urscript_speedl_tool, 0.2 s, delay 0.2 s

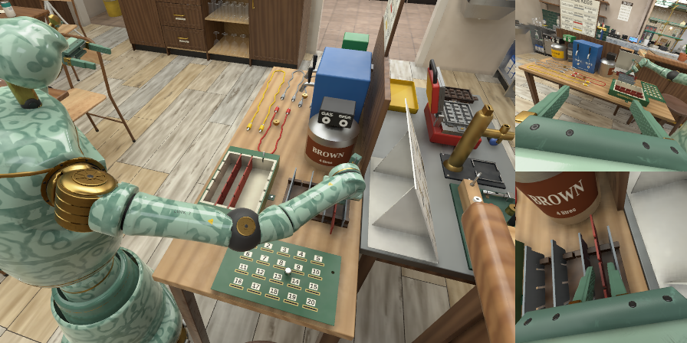R 256 700 630, 17 82 55, 96 0 -28, 24. L -543 438 1017, 97 21 -7, -7 1 -100, 110. Base. Camera 769, 0 69 72, 100 0 0

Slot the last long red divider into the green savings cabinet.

speedl(in_tool([-0.001, -0.003, 0.003, 0.00, 0.00, 0.00]), a=5) # right
rq_move(200) # right
speedl(in_tool([0.000, 0.000, 0.000, 0.00, 0.00, 0.00]), a=5) # left
rq_move(0) # left
set_base([0.000, 0.000, 0.00])
